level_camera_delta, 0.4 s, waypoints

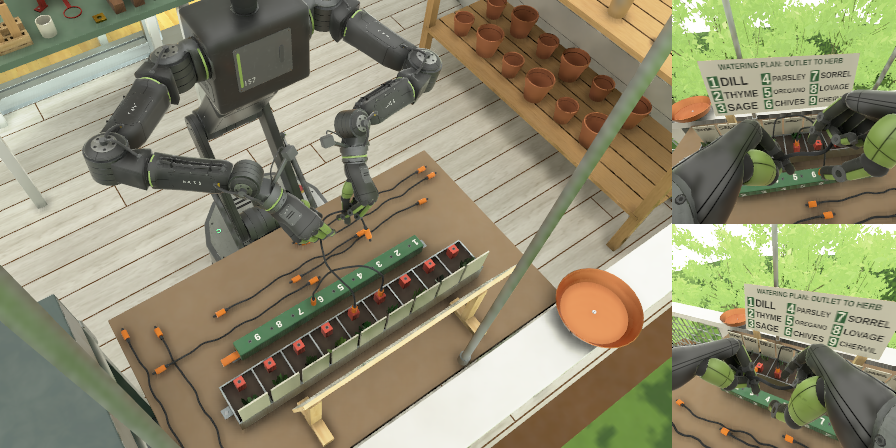R 4 1120 702, 47 82 33, 60 -1 -80, 22, tips 15 21 124, 15 72 125, 7 44 74, -10 40 66, -22 39 59. L 47 1146 729, -41 82 -40, -70 0 72, 0, tips 9 -56 118, 19 -36 119, 6 -45 62, -10 -43 56, -22 -42 51. Base. Camera 2206, 2 85 53, 100 -3 0

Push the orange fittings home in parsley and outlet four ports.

R499500500500500500496t500505500i500496500m500500500r500500500l501500500 L499500500t511476485i505522483m500500500r500500500l500500500 B500500500
